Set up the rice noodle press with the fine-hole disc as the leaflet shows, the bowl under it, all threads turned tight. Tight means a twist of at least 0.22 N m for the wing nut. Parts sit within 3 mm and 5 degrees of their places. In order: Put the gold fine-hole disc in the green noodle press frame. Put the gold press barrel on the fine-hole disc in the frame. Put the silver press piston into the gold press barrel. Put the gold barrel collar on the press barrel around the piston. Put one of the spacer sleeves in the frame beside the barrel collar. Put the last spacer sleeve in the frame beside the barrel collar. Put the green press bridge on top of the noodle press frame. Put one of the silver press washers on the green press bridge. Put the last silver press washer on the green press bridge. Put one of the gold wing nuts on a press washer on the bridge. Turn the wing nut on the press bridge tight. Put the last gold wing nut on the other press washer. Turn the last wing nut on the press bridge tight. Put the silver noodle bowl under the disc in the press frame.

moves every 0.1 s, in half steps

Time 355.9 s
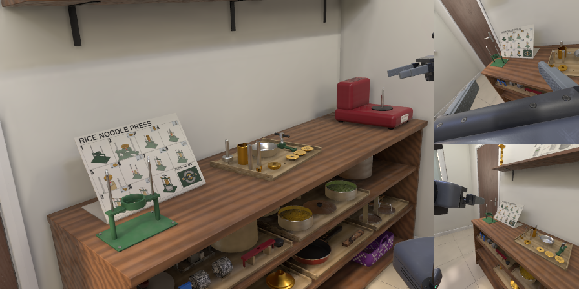C517 R628550552403522510512508599110e653523470

hold
R500496500
R500486500e500486500
R501472499e500472500
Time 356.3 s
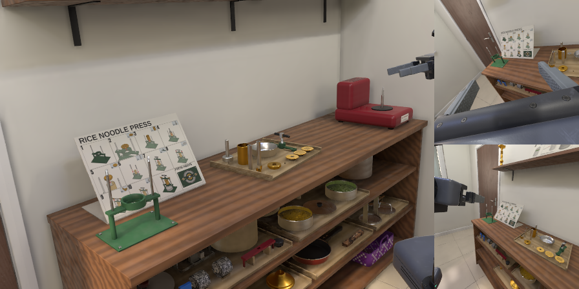C517 R628548552403522510512508599110e653522470

R501462499e500462500
R501452501e500460500
R501448501e500460500
R501454499e500460500
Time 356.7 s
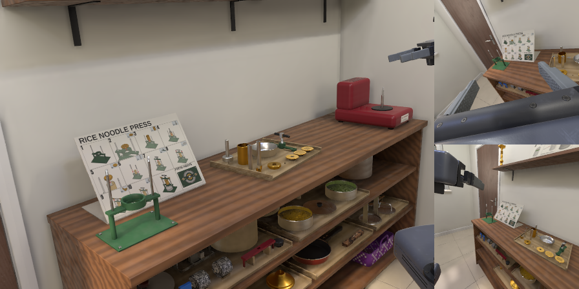C517 R628538552403522510512508599110e653513469

R501460499e500460500
R500460500e500458500
R500460500e500458500
R500460500e500460500
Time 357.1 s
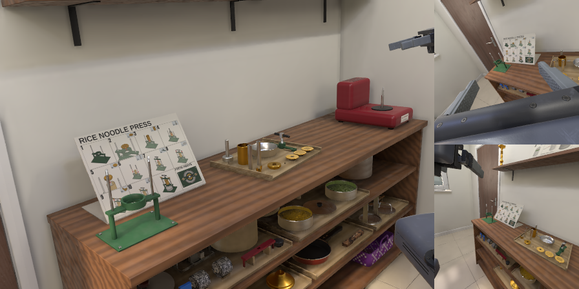C517 R628529552403522510512508599110e653504469

R501458499e500460500
R501460499e500460500
R501460499e500458500
R500458500e500458500
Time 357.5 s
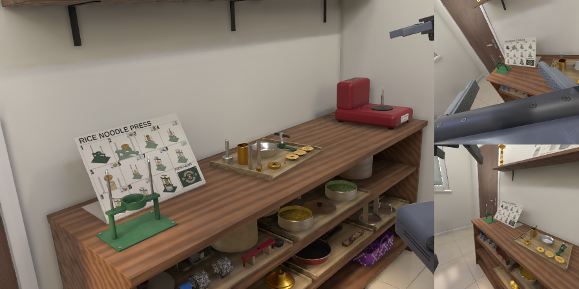C517 R628520551403522510512508599110e653495469

R501460501e500458500
R501462501e501458501
R501470499e501458501
R501482499e501472501
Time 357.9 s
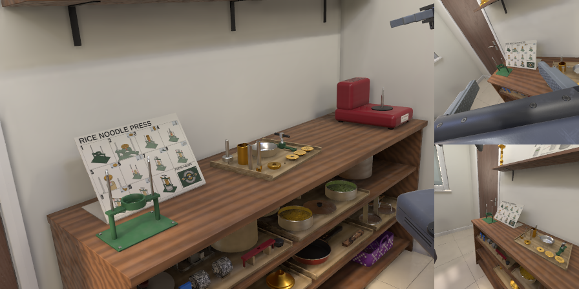C517 R628513551403522510512509599110e653486469

hold
hold
hold
R500498500
hold
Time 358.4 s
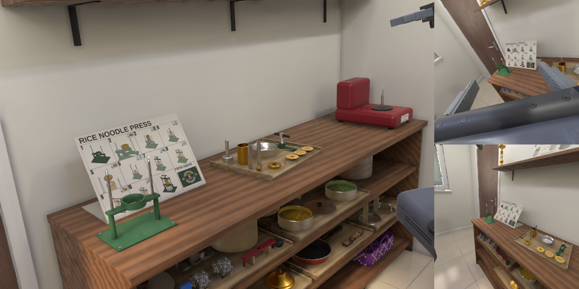C517 R628513552403522510512508599110e653485470

B501500502
B506503509
B513506520
B521510532
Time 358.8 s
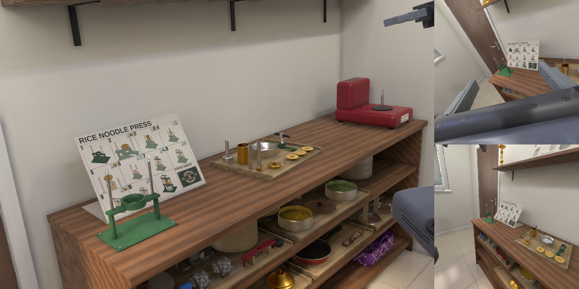C517 R622512554403522506508508599110e651485472

B527513543
B533516552
B539519561
B543522569
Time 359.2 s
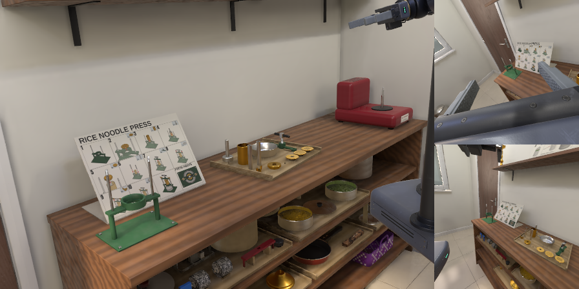C517 R599512562403522490491508599110e642485485

B546524574
B547525576
B548525577
B547524576
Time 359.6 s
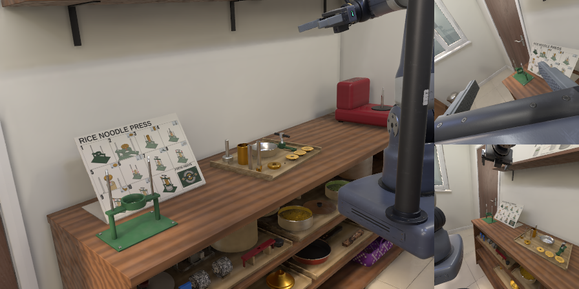C517 R564512566408522468469508595110e624485501

B546524574
B544522570
B539520562
B533517553
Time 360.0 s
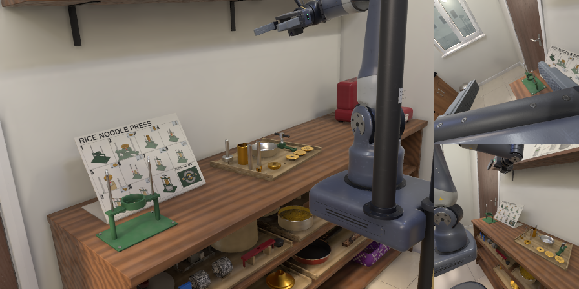C517 R533513564416522450450509586110e605485512

B528514544
B522510534
B514506523
B506503511
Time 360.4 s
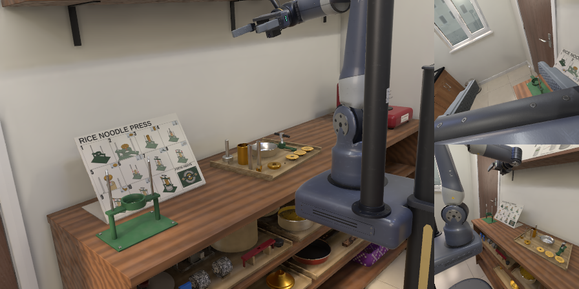C517 R520513560421522442443509582110e594485516

hold
hold
hold
hold
hold
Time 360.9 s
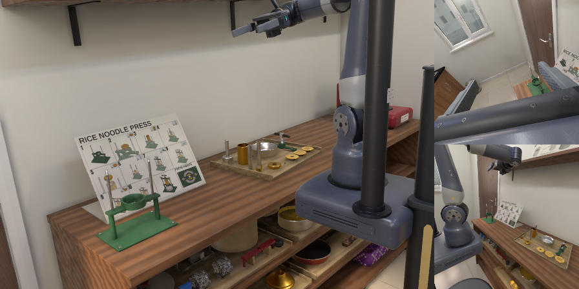C517 R520512560421522442443508582110e594485516

R498522531510504496460
R496548565517506491500
R496568591524508487500
R499578605528508485500
